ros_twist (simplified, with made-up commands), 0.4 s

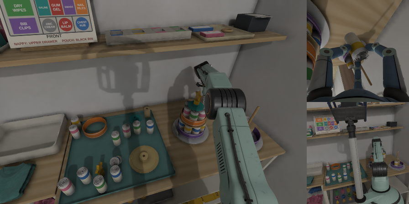R 564 -440 172, -14 -48 -87, -25 -83 50, 41, tips 0 -27 146, 26 14 146, -25 15 146. Base. Camera 51 178 730, 72 -29 -63, -37 -93 0

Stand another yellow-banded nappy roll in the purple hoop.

twist: {linear: {x: -0.231, y: -0.100, z: -0.039}, angular: {x: 0.00, y: -0.01, z: -1.03}}
gripper: {position: 0.026}
thumb: {thumb_x: 0.000, thumb_y: 0.000, thumb_z: 0.000}
index: {index_x: 0.000, index_y: 0.000, index_z: 0.000}
middle: {middle_x: 0.000, middle_y: 0.000, middle_z: 0.000}
cmd_vel: {linear: {x: 0.000, y: 0.000}, angular: {z: 0.000}}
